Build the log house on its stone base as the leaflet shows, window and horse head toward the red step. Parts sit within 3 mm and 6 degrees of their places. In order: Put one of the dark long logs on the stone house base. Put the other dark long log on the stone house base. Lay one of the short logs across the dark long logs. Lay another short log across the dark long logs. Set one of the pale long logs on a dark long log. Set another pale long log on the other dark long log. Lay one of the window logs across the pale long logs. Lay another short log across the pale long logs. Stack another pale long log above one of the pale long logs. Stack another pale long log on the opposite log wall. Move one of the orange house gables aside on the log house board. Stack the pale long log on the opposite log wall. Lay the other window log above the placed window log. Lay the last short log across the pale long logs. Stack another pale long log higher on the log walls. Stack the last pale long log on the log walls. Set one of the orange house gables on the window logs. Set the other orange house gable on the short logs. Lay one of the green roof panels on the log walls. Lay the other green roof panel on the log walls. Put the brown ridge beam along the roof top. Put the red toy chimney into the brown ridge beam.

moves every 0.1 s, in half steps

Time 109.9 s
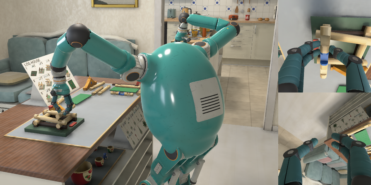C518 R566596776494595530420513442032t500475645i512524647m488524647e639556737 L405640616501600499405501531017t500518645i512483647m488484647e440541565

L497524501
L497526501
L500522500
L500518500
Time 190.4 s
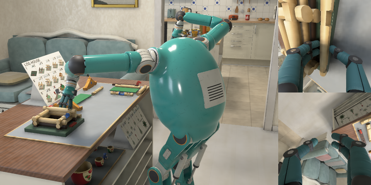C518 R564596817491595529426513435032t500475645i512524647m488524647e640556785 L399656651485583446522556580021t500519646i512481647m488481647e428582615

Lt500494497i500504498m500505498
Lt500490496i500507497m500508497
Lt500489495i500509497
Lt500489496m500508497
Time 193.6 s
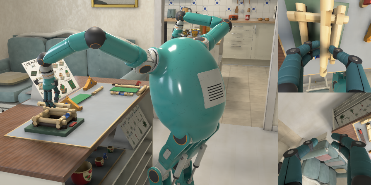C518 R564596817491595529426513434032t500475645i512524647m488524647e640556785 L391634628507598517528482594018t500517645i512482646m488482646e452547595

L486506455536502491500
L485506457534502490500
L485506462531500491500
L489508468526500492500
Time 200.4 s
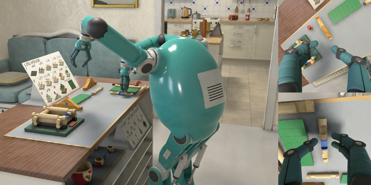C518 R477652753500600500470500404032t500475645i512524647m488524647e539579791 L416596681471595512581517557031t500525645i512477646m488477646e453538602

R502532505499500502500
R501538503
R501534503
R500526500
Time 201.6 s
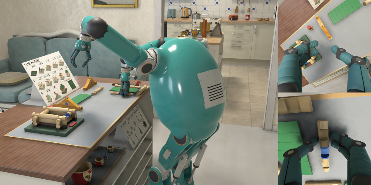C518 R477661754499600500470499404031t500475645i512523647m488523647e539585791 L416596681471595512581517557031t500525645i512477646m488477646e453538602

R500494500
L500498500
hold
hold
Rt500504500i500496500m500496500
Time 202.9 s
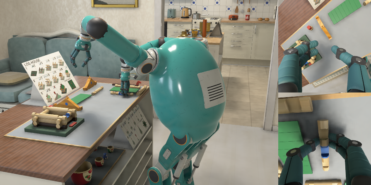C518 R477660754499600500470500404019t500481645i512516647m488516647e539584791 L416596681471595512581517557031t500525645i512477646m488477646e453538602

Rt500512496m500492497
Ri500492497
hold
Rm500491497
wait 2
Li500499500m500499500
hold
R500494500
R500484500
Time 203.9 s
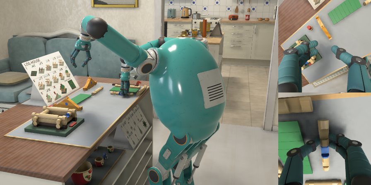C518 R477660754499600500470500404017t500482645i512516646m488516647e539584791 L416596681471595512581517557032t500525645i512476646m488476646e453538602

R500466500
R500448500496502503500
R498434499488506506500e520466514 L503494504503500499500
R499428497480512510500e533470523 L508484511507496495500
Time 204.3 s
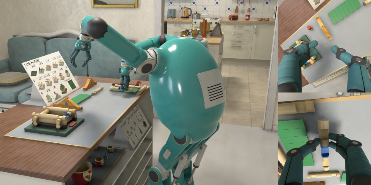C518 R477649754497600496469496405017t500482645i512516646m488516647e542579793 L416595681472595512581517557032t500525645i512476646m488476646e454538602

R499428497473514514500e544482528 L513476520513492491500
R499436497469516514500e548494530 L519478525518490486500
R499442497469516514500 L521482530522488482500
R497448496469516514500 L524486534526484479500
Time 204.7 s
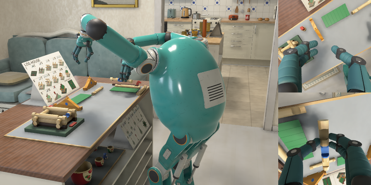C518 R476635753485596477460473413017t500482645i512516646m488516647e552577799 L420591687480595523577501564032t500525645i512476646m488476646e453539602

R496448498467514513500 L525486536527484477500
R499450497468514511500 L526488537526484475500
R499454497466514510500 L526490537524484474500
R497454496466514510500 L526492537524484474500
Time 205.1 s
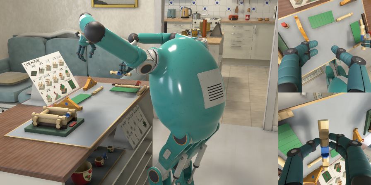C518 R476624752474586457454449427017t500482645i512516646m488516647e560579803 L426588695492592539566475571032t500525645i512476646m488476646e451542601

R498456499467514509500 L525494536524486474500
R497456496467512509500 L525494536523486471500
R497458496464512509500e531520510 L526494539521486470500
R497460496465512508500e530520508 L526494539521486470500
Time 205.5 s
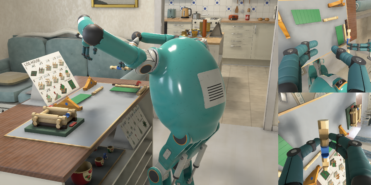C518 R475614751464571440452430447017t500482645i512516646m488516647e567584805 L431586704506584554551451571032t500525645i512476646m488476646e449545601

R498460499465512508500e526526506 L526496539519488469500
R497460496463510507500e521528503 L525496536519488469500
R497464496462508504500 L526500537518488467500
R496460498464508505500 L526496537517490466500
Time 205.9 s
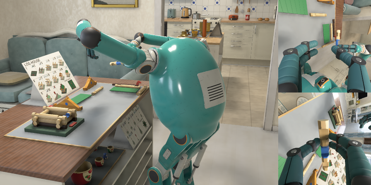C518 R474605750456552427452417471017t500482645i512516646m488516647e572589806 L437585712518573566530432567032t500525645i512476646m488476646e446548601

R497462496463508507500 L526498539517492466500
R497464496463506507500 L524498538517492466500
R497464496462504504500 L526500539515492465500
R497464496462504504500 L526500539513494464500
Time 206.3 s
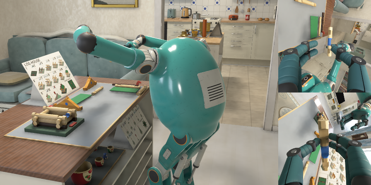C518 R474596749450528418454411497017t500482645i512516646m488516647e574597805 L443585721531558576506420559032t500525645i512476646m488476646e441555604

R496464494462504504500 L526500539513494464500
R496466494463502502500e496552485 L525500536513496464500
R496466494463500502500e490562480 L526500537511498463500
R496468494462500504500e488568474 L526502539511498463500
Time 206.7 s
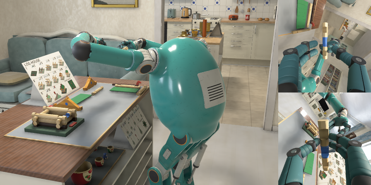C518 R473588748448504414456413522017t500482645i512516646m488516647e573608802 L449584729542541581482416552032t500525645i512476646m488476646e434565608

R496470494465500503500e485566471 L524504538510498465500
R498474495470498503500e483560470 L520504532508500470500
R498482495477498502500e485550471 L517504524507502477500
R499490497483498503500e489538477 L514504518504500482500
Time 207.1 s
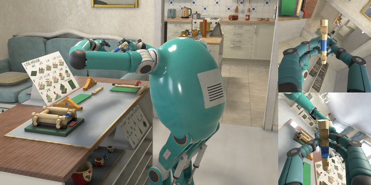C518 R473582747449484416458419541017t500482645i512516646m488516647e570621796 L454585737550525583463420546032t500525645i512476646m488476646e429576614

R499494497490500502500e494522484 L508502511503500490500
R501500498496500500500
L500500500
R500500500
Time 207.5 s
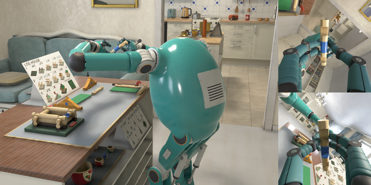C518 R473581747449480416458421545017t500482645i512516646m488516647e569624794 L455585738551522583459421546032t500525645i512476646m488476646e428578615

hold
L503504508501498498500
L507514521502496496500
L511518532504496497500
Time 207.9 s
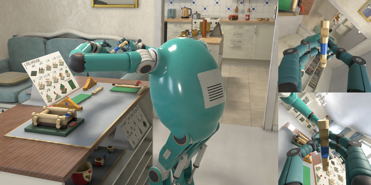C518 R473581747449480416458421545017t500482645i512516646m488516647e569624794 L456587740550521584458421544032t500525645i512476646m488476646e428579616

L514514536
L515508529500498500500
R500500500 L513504520
L506502510
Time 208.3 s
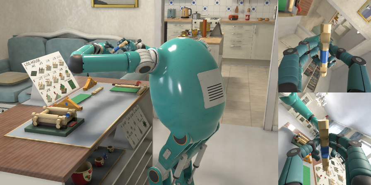C518 R473581747449480416458421545017t500482645i512516646m488516647e569624794 L459589746549520585457421543032t500525645i512476646m488476646e425582622

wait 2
L500500500
hold
Lt500496500i500505500m500505500
hold
Lt500496500
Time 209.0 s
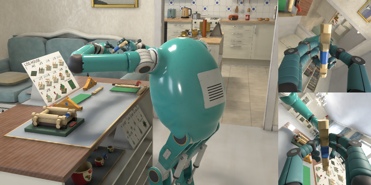C518 R473581747449480416458421545017t500482645i512516646m488516647e569624794 L459589747548520585457421543027t500522645i512479646m488479646e425582623

Lt500496500i500505500m500505500
Lt500496500i500505500m500505500
Lt500496500i500505500
Lt500501500i500501500m500505500
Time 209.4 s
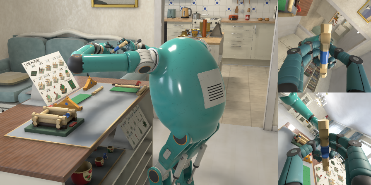C518 R473581747449480416458421545017t500482645i512516646m488516647e569624794 L459589747548520585457421543019t500519646i512483647m488483647e425582623

Lt500497499i500503499m500502499
Lt500492497i500505498m500505498
Lt500488496i500508497m500507497
hold
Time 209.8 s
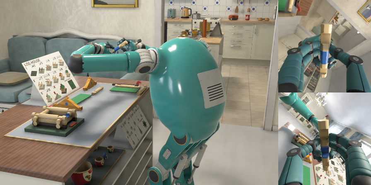C518 R473581747449480416458421544017t500482645i512516646m488516647e569624794 L459589747548520585457421543017t500518645i512484646m488484646e425582623

Li500508497m500508497
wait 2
Rt500505498i500496499m500496499
Rt500501500i500500501m500499500
Rt500498500i500502500m500502500
Rt500497500i500503500m500503500
Rt500496499i500504499m500504499
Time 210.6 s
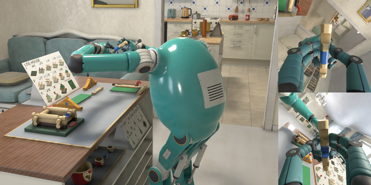C518 R473581747449480416458421545022t500479646i512518647m488518647e569624794 L459589747548520585457421543017t500518645i512484646m488484646e425582623

Rt500494500i500507500m500507500
hold
hold
Rt500499500
hold
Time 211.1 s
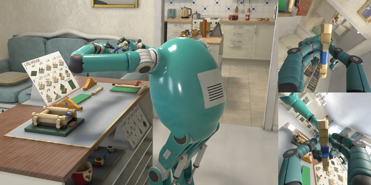C518 R473581747449480416458421545034t500474645i512525647m488525647e569624794 L459589747548520585457421543017t500518645i512484646m488484646e425582623

R503502504
R507502512
R516506526
R525510541e517520493
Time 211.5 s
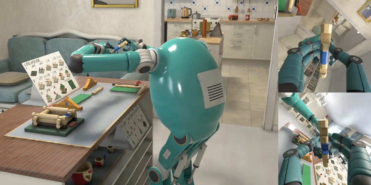C518 R475582751449480416458421544034t500474645i512525647m488525647e571624795 L459589747548520585457421543017t500518645i512484646m488484646e425582623

R534504550504502495500e527508504
R544488548511504487500e544470528
R553478546520506481500e560442542
R557482543525508476500e566430543
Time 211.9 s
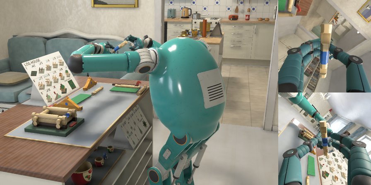C518 R485580761445495417451421538034t500474645i512525647m488525647e580619799 L459589747548520585457421543017t500518645i512484646m488484646e425581623

R558492541526508475500e569428536 L500494500
R558494541526508475500e568428529 L500480500
R557494539526510475500 L500476500495500502500
R559500539526510473500 L502484501486500506500
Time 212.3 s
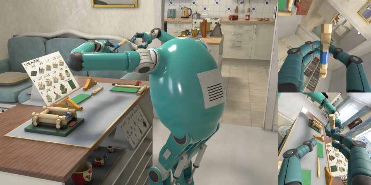C518 R497580770440522423439426527034t500474645i512525647m488525647e595604806 L459585747548523584458422546017t500518645i512484646m488484646e425579623

R559498539526510475500 L502488501479500512500
R558500541526512475500 L502492501472500516500
R557502539526512475500 L502494501469500518500
R557502539528512474500e549434495 L502496501468500520500
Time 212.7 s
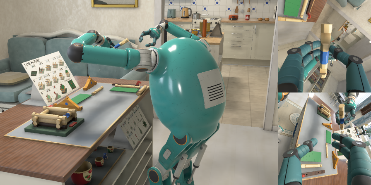C518 R510581779440547435427434519034t500474645i512525647m488525647e607591806 L459584747544545577467428561017t500518645i512484646m488484646e425569627

R555504538528512474500e546436491 L499498502466500519500
R556504536526512475500e539444488 L499498502467500517500
R556504536526512475500e538448485 L501498503469500518500
R555506538527514475500 L503500504468500520500
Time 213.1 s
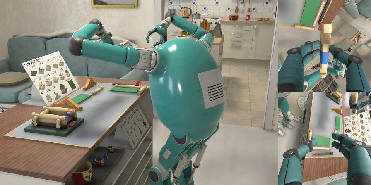C518 R522582787446570453417446515034t500474645i512525647m488525647e617578804 L459585747536568563476441577017t500518645i512484646m488484646e424563637

R555510538527514475500 L503502504466500519500
R556508536527514477500 L503498504469498518500
R556508536527514477500 L503502504469498518500
R556510536527516477500 L501502503466500519500
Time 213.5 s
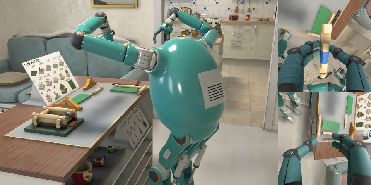C518 R534584796456586474410458515034t500474645i512525647m488525647e624570800 L459585747525586545482458589017t500518645i512484646m488484646e425558650

R555512538528516478500 L501502503466500519500
R555514538528516478500 L503504504469500518500
R556514536528516478500 L503504504469500518500
R554514535528516478500 L503506504469500518500
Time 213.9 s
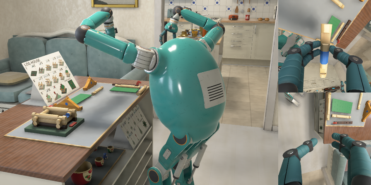C518 R547588804469595498407469518034t500474645i512525647m488525647e631563794 L459586747513597523487479597017t500518645i512484646m488484646e428552664

R556516536528516478500 L503506504469500518500
R553520537528516478500 L503506504472500517500
R551522533527516480500 L503506504478500514500
R543522530523512484500 L502508501482500509500
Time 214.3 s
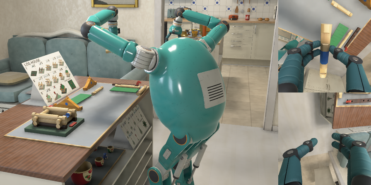C518 R558592813484597521405479524034t500474645i512525647m488525647e637558789 L459588747502600504488497599017t500518645i512484646m488484646e433548676

R533520523517510488500 L500508500488500507500
R523522516513508491500
R515516510509504495500
R507508503
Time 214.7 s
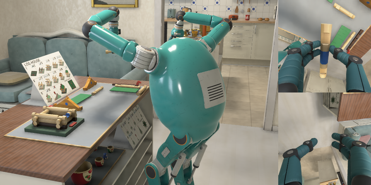C518 R563595816491595530405482527034t500474645i512525647m488525647e640554784 L459588747499600500488500599017t500518645i512484646m488484646e435548679

hold
hold
L500500500
B501498501
B504493504
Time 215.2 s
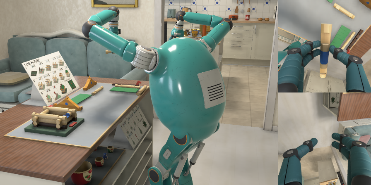C518 R563595816490595530405482526034t500474645i512525647m488525647e641554784 L459588747500600500488500599017t500518645i512484646m488484646e435548679

B509485508
B513478512
B517473516
B519470518
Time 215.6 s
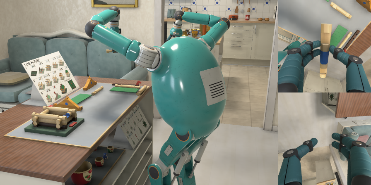C518 R561596828489595529404482522034t500474645i512525647m488525647e640554796 L460588755500600500484500599017t500518645i512484646m488484646e438548685

B519468518
B518470517
B516473515
B513478512
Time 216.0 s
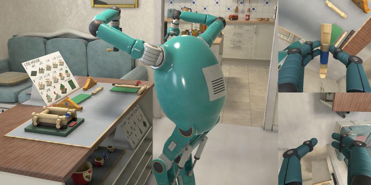C518 R557596842488595528403482518034t500474645i512525647m488525647e637554815 L460588764500600500479500598017t500518645i512484646m488484646e442548693

B509485509
B504493505
hold
hold
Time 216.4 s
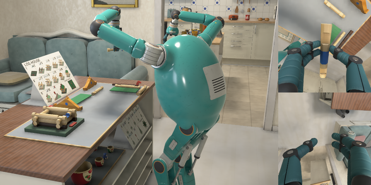C518 R556596845487595528403482516034t500474645i512525647m488525647e637554821 L460588766500600500478500598017t500518645i512484646m488484646e443548696

hold
hold
hold
hold
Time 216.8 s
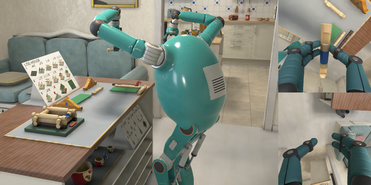C518 R556596845487595528403482516034t500474645i512525647m488525647e637554821 L460588766500600500478500598017t500518645i512484646m488484646e443548696

hold
L495488487500498500500
L488478470500494500500
L480482444500488500500
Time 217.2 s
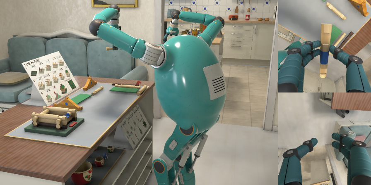C518 R556596845487595528403482516034t500474645i512525647m488525647e637554821 L458585761499600500475500597017t500518645i512484646m488484646e442547693

L472496424500484500500
L466506410500482500500
L463514402501480498500
L463520402499480497500
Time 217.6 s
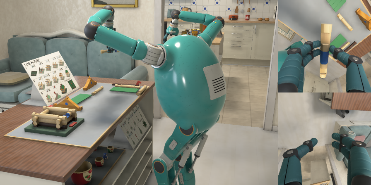C518 R556596845487595528403482516034t500474645i512525647m488525647e637554821 L451587742500600501461499592017t500518645i512484646m488484646e439548673

L463522402498480499500
L464524400498480499500e511512394
L464526400498480499500e520510394
L463526402500480500500
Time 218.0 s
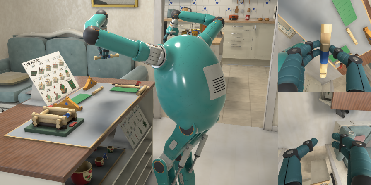C518 R556595845487595528403482516034t500474645i512525647m488525647e637554821 L443593720500600500448500585017t500518645i512484646m488484646e441552650

L462528404500480500500
L463530402498480499500
L463530402498480499500
L464530405500480500500
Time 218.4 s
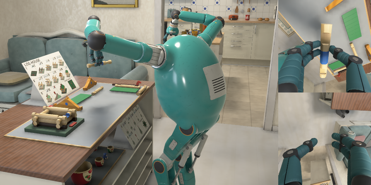C518 R556596845487595528403482516034t500474645i512525647m488525647e637554821 L435599699501600500436500577017t500518645i512484646m488484646e449555629

L464532405500480500500
L463534402498480499500
L464534405498480499500
L464534405500480500500e556508449
